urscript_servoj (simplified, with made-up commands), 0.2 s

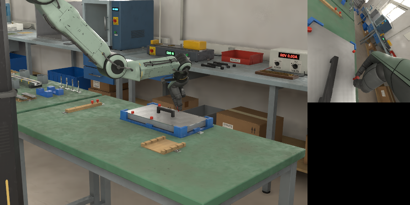R joints 2 37 55 33 -73 -82, 766 85 64, 20 -7 -98, 32 95 0, 1, tips 20 41 148, 22 69 150, 8 54 76, -13 51 67. Torso joints 751. Base. Camera -479 -1552 624, 54 80 -26, 83 -56 0
servoj([0.0338, 0.6499, 0.9667, 0.5816, -1.2674, -1.4323])
rq_move(253)
set_thumb([0.020, 0.041, 0.148])
set_index([0.022, 0.069, 0.150])
set_middle([0.008, 0.054, 0.076])
set_ring([-0.013, 0.051, 0.067])
set_torso([0.751])
set_base([0.000, 0.000, 0.0000])

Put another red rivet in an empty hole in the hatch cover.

servoj([0.0339, 0.6510, 0.9497, 0.5844, -1.2539, -1.4419])
rq_move(255)
set_thumb([0.021, 0.054, 0.144])
set_index([0.024, 0.054, 0.145])
set_middle([0.008, 0.053, 0.076])
set_ring([-0.013, 0.051, 0.068])
set_base([0.000, 0.000, -0.0004])
